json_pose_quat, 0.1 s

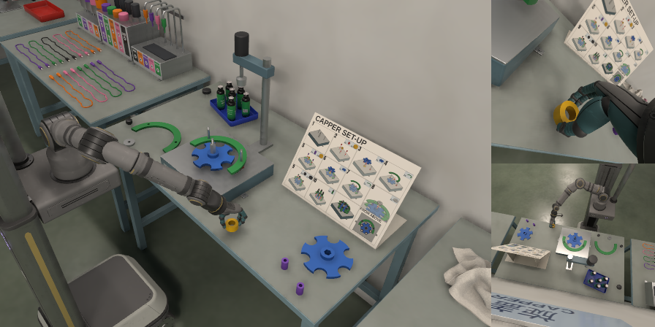R 361 -475 37, 0 0 -100, 93 -36 0, 36, tips 13 14 105, 21 62 105, 6 62 105. Base. Camera -267 -1204 1082, 53 56 -63, 73 -68 1
{"arm": {"position": [0.361, -0.475, 0.037], "rotation": [0.002, -0.825, -0.565, -0.001], "gripper": 0.036, "thumb": [0.013, 0.014, 0.105], "index": [0.021, 0.062, 0.105], "middle": [0.006, 0.062, 0.105]}, "base": [0.000, 0.000, 0.000]}

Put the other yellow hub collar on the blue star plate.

{"arm": {"position": [0.389, -0.425, 0.073], "rotation": [0.002, -0.840, -0.543, -0.001], "gripper": 0.021, "thumb": [0.015, 0.038, 0.098], "index": [0.019, 0.049, 0.102], "middle": [0.005, 0.050, 0.101]}}
